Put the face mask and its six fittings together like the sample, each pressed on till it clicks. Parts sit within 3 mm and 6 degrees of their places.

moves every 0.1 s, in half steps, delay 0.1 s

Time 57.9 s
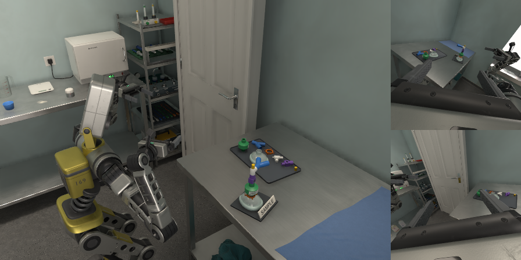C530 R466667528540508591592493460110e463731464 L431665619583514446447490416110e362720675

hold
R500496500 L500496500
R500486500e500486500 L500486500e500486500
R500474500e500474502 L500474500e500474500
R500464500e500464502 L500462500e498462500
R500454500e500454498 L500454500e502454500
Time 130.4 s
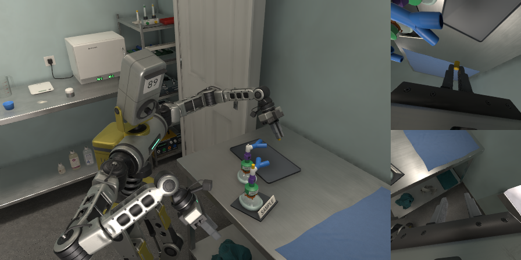C530 R510682413562577487514472405040e415669392 L585688556536582456577500563012e511666622

L387458476500512502500
L382480477498512502500
L388500478498510502500
L420520483500508502500
L453534488
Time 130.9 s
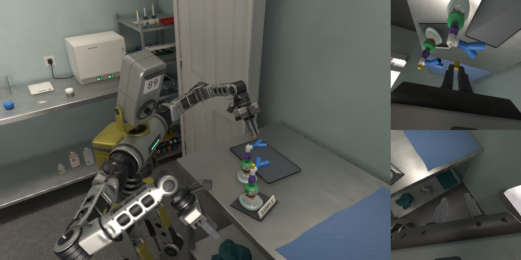C530 R509682413562577487514472405040e416669392 L557684550532582453582500557012e501666632

L481530494
L494518499
L500508500
hold
hold
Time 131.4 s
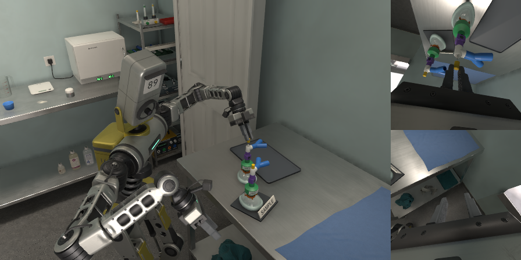C530 R510682413562577487514472405040e416669392 L555689550531582452583501556012e499667633

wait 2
L498506498498502500500
L498512498
L498516500
L500516500
L500516500500500498500
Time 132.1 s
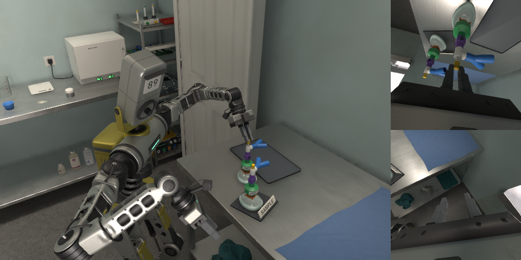C530 R510682413562577487514472405040e416669392 L554691549531582451583501555012e499667633

L500514500
L500508500
L500504500
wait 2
L500510500
L498514500502500502500
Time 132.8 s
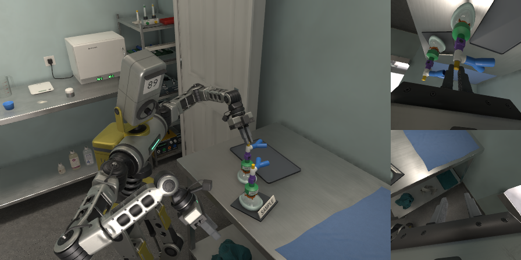C530 R509682413562577487514472405040e416669392 L554693549532581451583500555012e498668634

L498520500
L498528500505502505500
L496532499505502507500
L496538499
hold
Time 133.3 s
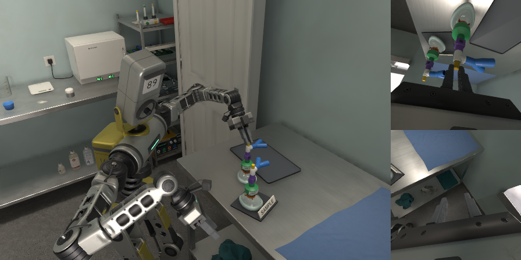C530 R509682413562577487514472405040e416669392 L554694549533581451584500555012e497668634

L496538499506500510500
hold
hold
L498520500503502505500
L500502500500502502500
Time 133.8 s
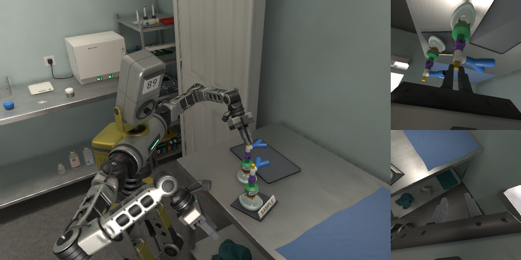C530 R509682413562577487514472405040e416669392 L554694549533581451583499555012e498668634

L500494500500500502500
L500488498
L500486498
hold
hold
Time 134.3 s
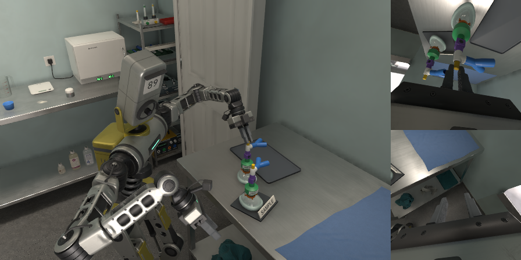C530 R509682413562577487514472405040e416669392 L554692549532581451584500555012e498668634

hold
hold
L500506500
L500510500
L500508500
L500506500500500500512
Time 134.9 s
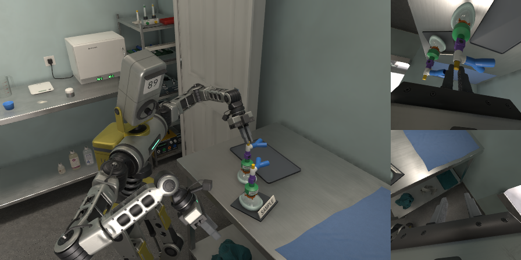C530 R510682413562577487514472405040e416669392 L554693549532581451584500555012e498668634

hold
hold
hold
hold
hold
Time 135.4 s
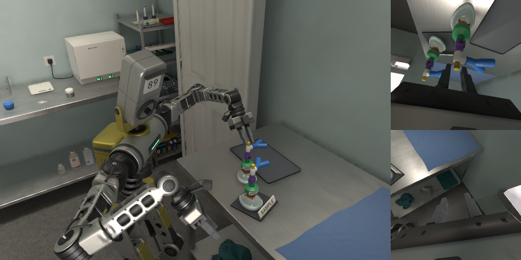C530 R510682413562577487514472405040e416669392 L554693549532581451584500555024e498668634

hold
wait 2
L497490503
L495478505500502498500
L490458508499510494500
L486444507499522485540
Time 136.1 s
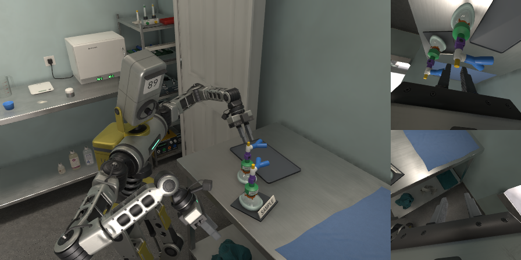C530 R510682413562577487514472405040e416669392 L553689550532580450585499552024e497667634

L484456499500542471540
L482476488501560457540
L483496482505566448540
L485508483512562443540
L489518485523552440540
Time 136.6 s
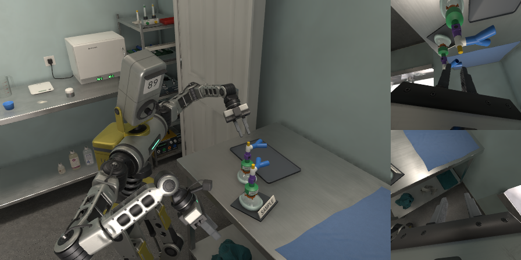C530 R510682413562577487514472405040e416669392 L549683548533570437592461505051e491668638

L493524486534544438523e494498501
L494532490547536443500e510496494
L495538495558526447500e529496480
L496544499567518453500
L498546500574512461500
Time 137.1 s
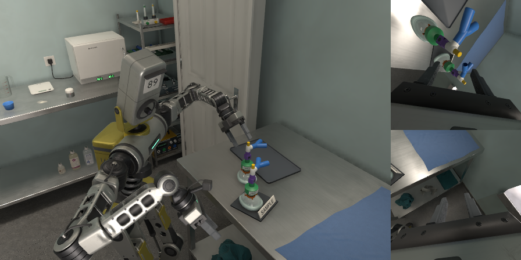C530 R509682413562577487514472405040e415669392 L547692545552575459557433452074e496668635

L500548502577508467500
L499552504579504474500
L499558506578500480500e587502400
L499564506575500485500e578502396
L499562506566498490500e560498402
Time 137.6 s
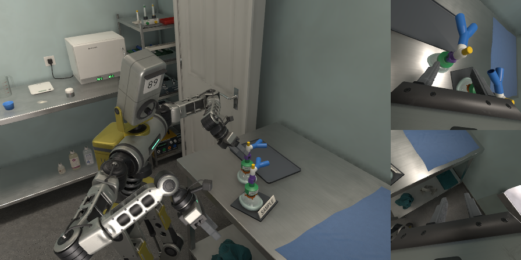C530 R510682413562577487514472405040e416669392 L547707546568573511542474413074e519669612

L499554506552498495500e542492419
L503538505535498497500e526484444
L505520505520498500500e513484468
L501508504510498502500
hold
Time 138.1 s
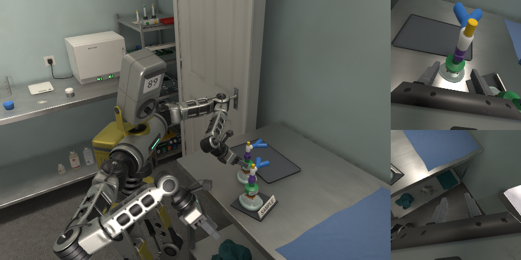C530 R510682413562577487514472405040e415668392 L547716548569564533543500410074e525666598

L500500500500500500500
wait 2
L505506503
L515514507e497494505
L526524512498498500500e496488509
L534530515e495494515
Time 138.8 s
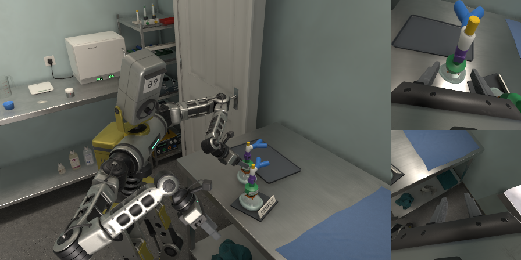C530 R509682413562577487514472405040e416669392 L549718549569564533543500410074e525665599

L532528515
L526526512
L521518509
L513512507
hold
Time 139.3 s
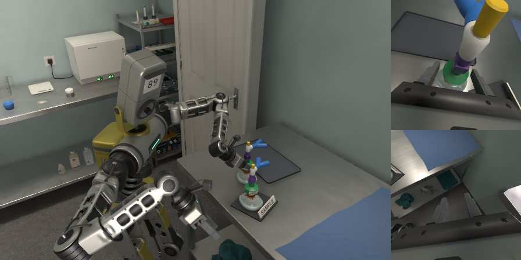C530 R510682413562577487514472405040e415669392 L557725552569564533544499410074e524666602

hold
hold
L500500500500500498460
L500500500500500498460
L500500500500500500460
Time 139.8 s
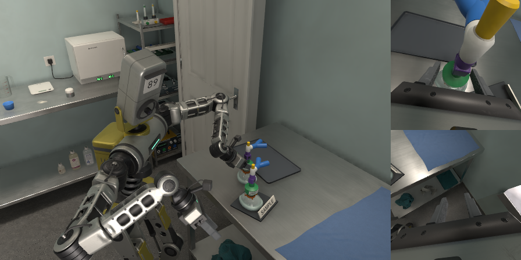C530 R510682413562577487514472405040e415669392 L557725552570563533544499410055e524667602

L500500500500500500490
L500500500500500500490
L500500500500500500490
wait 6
L500504500500500502500
L498512502
L497516503501500504500
L495522503501500506500
L495528505500500508500
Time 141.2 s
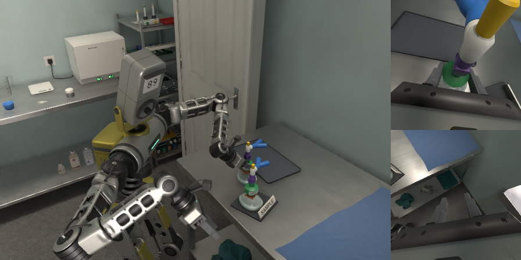C530 R509682413562577487514472405040e415668392 L557725552570564533544499410054e524667602

L495532505
hold
hold
L497518503501500504500
L500504500500500502500
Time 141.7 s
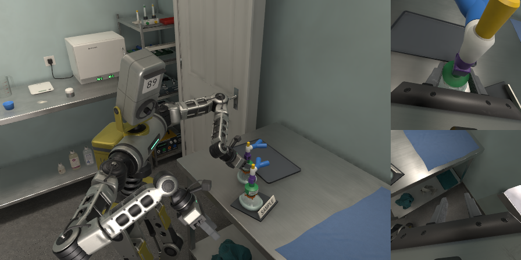C530 R509682413562577487514472405040e415668392 L557725552570564533544499410054e524667602

L500496500
L500490500500500500500
L500488500
hold
hold
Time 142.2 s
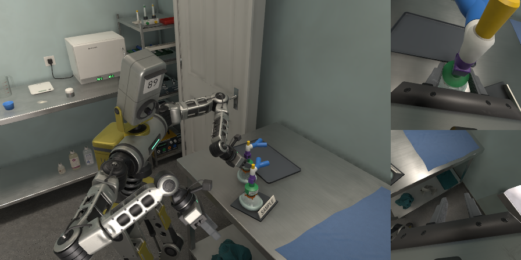C530 R510682413562577487514472405040e415669392 L557724552570564533544499410054e524666602

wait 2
L500504500
L500508498
L500508498
L500506500500500500520
hold
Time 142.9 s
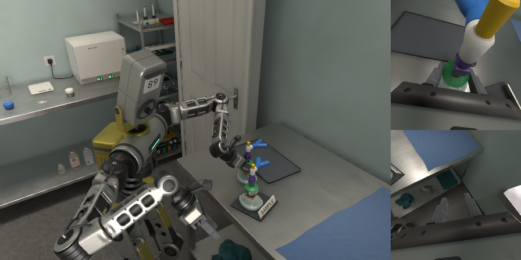C530 R510682413562577487514472405040e415669392 L557725552570564533544499410054e524667602

hold
hold
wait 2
L493494496
L483484492
L470470485
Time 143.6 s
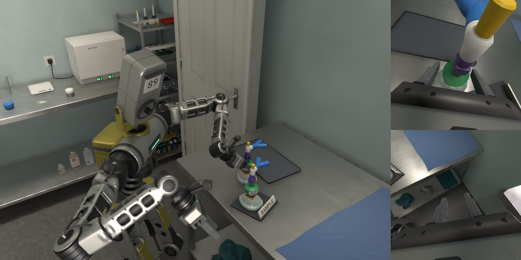C530 R510682413562577487514472405040e415669392 L555724551570564533544499410074e524667601

L461458483504496501486e510466472
L450452485518476510500e521436423
L443446490535454518500e519410375
L441442491541446519500e499394361
L443440490535454516500e477392378
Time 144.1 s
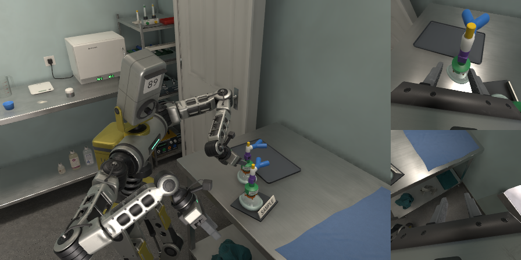C530 R510682413562577487514472405040e416669392 L543712548555561557561517423060e527654586

L457448483504494501500e456386437
L474462476474534488500e450396506
L482474480465546484500e462432543
L490480481470538487500
L495488485479526491500
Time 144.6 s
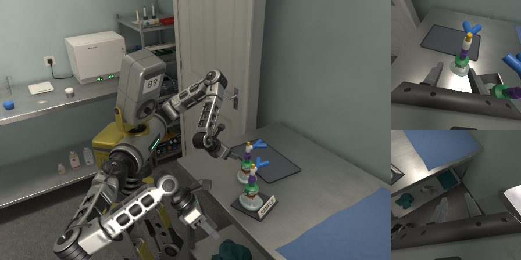C530 R509682413562577487514472405040e415669392 L534701543565563542551505414060e517627577

L498494491487516495500
L499498496494508499500
hold
L500500500500500500500
L500500500
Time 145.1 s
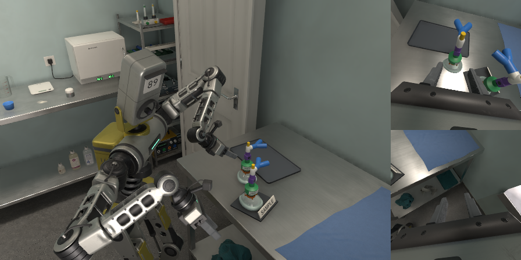C530 R510682413562577487514472405040e415669392 L534700541569564533544499410060e516626581

hold
hold
hold
hold
hold
